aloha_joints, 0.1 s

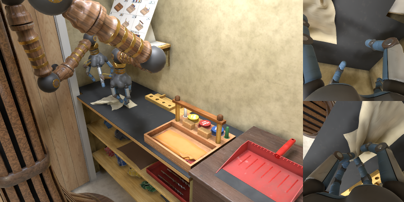R joints 7 52 -96 86 52 -80 86, 515 168 856, 0 4 -100, 100 -4 0, 0, tips 0 -7 177, 43 0 179, 0 13 181, -33 0 179. L joints 13 4 14 111 1 -103 -54, 554 464 913, 19 6 -98, -87 46 -15, 92, tips 0 62 179, 145 0 158, 0 -50 179, -146 0 157. Torso joints 522. Base. Camera -172 -1010 1531, 54 71 -46, 78 -63 -5
[0.233, 0.069, 0.238, 1.939, 0.023, -1.804, -0.944, 0.47, 0.000, 0.062, 0.179, 0.145, 0.000, 0.158, 0.000, -0.050, 0.179, -0.146, 0.000, 0.157, 0.129, 0.905, -1.681, 1.499, 0.911, -1.394, 1.494, 0.00, 0.000, -0.007, 0.177, 0.043, 0.000, 0.179, 0.000, 0.013, 0.181, -0.033, 0.000, 0.179, 0.522, 0.000, 0.000, 0.000]

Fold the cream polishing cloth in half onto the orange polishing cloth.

[0.224, 0.061, 0.233, 1.943, 0.020, -1.819, -0.903, 0.36, 0.000, 0.050, 0.179, 0.146, 0.000, 0.158, 0.000, -0.037, 0.179, -0.146, 0.000, 0.158, 0.129, 0.905, -1.681, 1.499, 0.911, -1.394, 1.494, 0.00, 0.000, -0.005, 0.176, 0.043, 0.000, 0.179, 0.000, 0.005, 0.177, -0.033, 0.000, 0.179, 0.522, 0.000, 0.000, 0.000]
